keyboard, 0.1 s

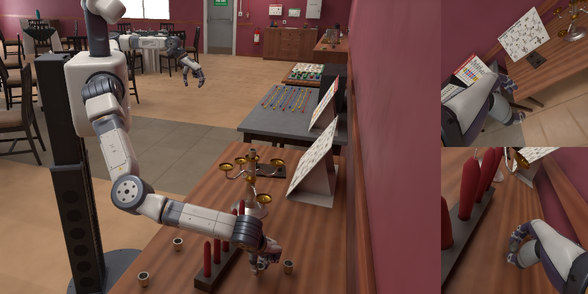R 127 722 769, 0 100 0, 63 0 78, 22, tips 15 27 124, 24 65 125, 6 64 125, -9 40 59, -21 40 54. L -134 396 1698, 0 100 0, -97 0 24, 55, tips 15 -12 125, 24 -82 125, 6 -82 126, -10 -40 66, -21 -39 59. Base. Camera 769, 1 40 92, 100 -2 0

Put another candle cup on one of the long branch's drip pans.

R> r2 x15 thumb 0 2 0 index 0 -1 0 ring 0 1 -1 little 0 1 -1
